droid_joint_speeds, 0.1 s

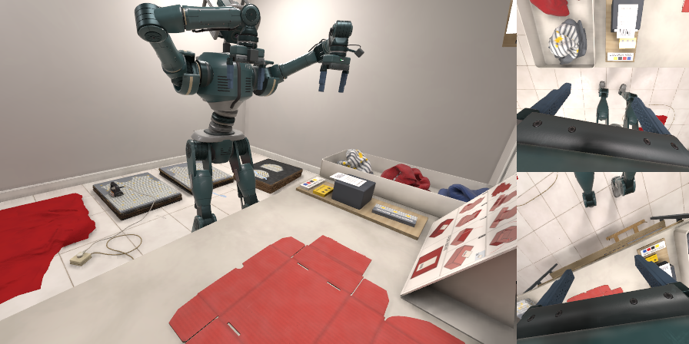R joints 120 34 -93 103 -62 98 -110, 401 -114 1190, 0 0 -100, 0 100 0, 110. L joints 128 42 -111 86 -63 97 -139, 484 242 1196, 0 0 -100, 0 -100 0, 110. Torso joints 439. Base. Camera 1170 -585 1223, -76 54 -37, 56 83 7

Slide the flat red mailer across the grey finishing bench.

[0.00, 0.01, 0.00, 0.01, 0.00, 0.00, 0.01, 0.00, 0.01, 0.00, 0.00, 0.01, 0.00, 0.00, 0.01, 0.00, 0.000, 0.053, -0.147, 0.07]
